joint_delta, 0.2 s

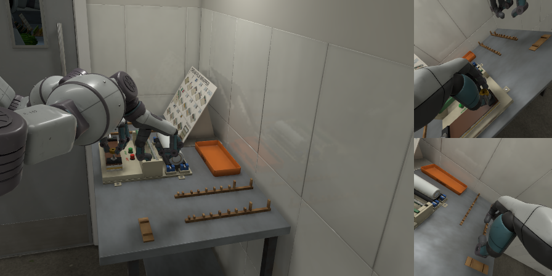R joints 88 51 -83 116 42 -73 69, 692 -156 978, -1 0 -100, 100 2 -1, 23, tips 24 28 133, 25 89 135, 9 54 93. L joints 37 32 -34 128 21 -89 34, 570 94 915, 0 -1 -100, -97 24 0, 15, tips 22 -39 153, 34 -76 154, 9 -74 154. Torso joints 518. Base. Camera 523 -1140 1476, 28 88 -39, 96 -28 5

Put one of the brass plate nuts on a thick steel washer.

R500500500500500500500501t500500501i500500500m500500500 L500501500499503504496485t501473490i497513495m498514494 B500500500
